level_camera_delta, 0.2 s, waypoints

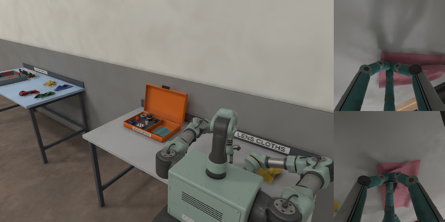R 403 936 932, -17 97 15, -90 -21 39, 0, tips 0 -8 144, 6 1 144, -7 4 144. L 375 937 1149, -8 98 -20, 72 -8 -69, 0, tips 0 9 144, 6 -2 143, -6 -3 143. Base. Camera 966, 0 43 90, 100 -1 0

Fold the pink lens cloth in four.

R507505501500500502500t500510494i484494490m516491490 L508505501500500501500t500489494i486506491m515508490 B500500500
